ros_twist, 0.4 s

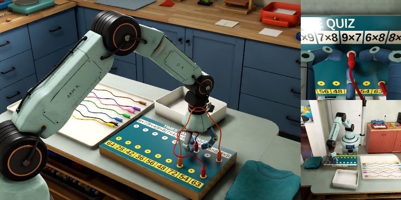R 500 -208 853, 0 0 -100, -55 -84 0, 35, tips 0 -25 133, 22 13 133, -22 12 132. Base. Camera -496 -724 1669, 71 50 -49, 57 -82 -2

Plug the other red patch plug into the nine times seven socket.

twist: {linear: {x: 0.001, y: 0.000, z: 0.116}, angular: {x: 0.00, y: 0.00, z: 0.00}}
gripper: {position: 0.035}
thumb: {thumb_x: 0.000, thumb_y: 0.000, thumb_z: 0.000}
index: {index_x: 0.000, index_y: 0.000, index_z: 0.000}
middle: {middle_x: 0.000, middle_y: 0.000, middle_z: 0.000}
cmd_vel: {linear: {x: 0.000, y: 0.000}, angular: {z: 0.000}}
